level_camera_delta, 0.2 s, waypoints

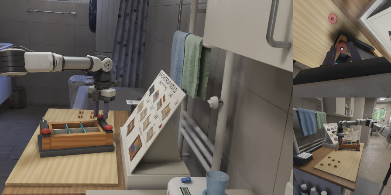R -165 439 1344, 0 100 0, 88 0 -48, 38. Camera 552, 2 25 97, 100 -7 0

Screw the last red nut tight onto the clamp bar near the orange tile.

R501480501500499500500
